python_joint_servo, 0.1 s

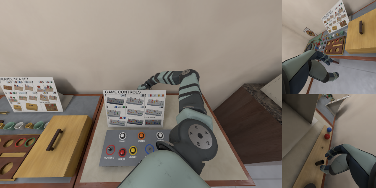R joints 96 64 46 73 16 -22 -97, 530 -433 865, -1 0 -100, 86 51 0, 26, tips 12 20 105, 20 59 105, 5 59 105, -8 34 55. L joints 74 111 133 126 77 -3 -59, 340 463 1114, 0 0 -100, -98 -17 0, 34, tips 13 -16 105, 20 -62 105, 5 -62 106, -8 -34 55. Torso joints 789. Base. Head -42 49. Camera 111 -52 1519, 48 -44 -76, -67 -74 0
right.servo_j([1.682, 1.119, 0.808, 1.266, 0.284, -0.385, -1.688])
right.gripper.move(0.026)
right.move_thumb(0.012, 0.020, 0.105)
right.move_index(0.020, 0.059, 0.105)
right.move_middle(0.005, 0.059, 0.105)
right.move_ring(-0.008, 0.034, 0.055)
left.servo_j([1.295, 1.929, 2.329, 2.196, 1.346, -0.060, -1.030])
left.gripper.move(0.034)
left.move_thumb(0.013, -0.016, 0.105)
left.move_index(0.020, -0.062, 0.105)
left.move_middle(0.005, -0.062, 0.106)
left.move_ring(-0.008, -0.034, 0.055)
torso.move(0.789)
base.move(0.000, 0.000, 0.000)
head.move(-0.732, 0.858)

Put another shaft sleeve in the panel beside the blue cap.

right.servo_j([1.672, 1.116, 0.809, 1.262, 0.277, -0.384, -1.686])
right.move_thumb(0.012, 0.021, 0.105)
right.move_middle(0.005, 0.058, 0.105)
right.move_ring(-0.009, 0.034, 0.054)
left.servo_j([1.295, 1.928, 2.329, 2.195, 1.347, -0.060, -1.030])
left.move_index(0.021, -0.062, 0.105)
left.move_middle(0.005, -0.063, 0.106)
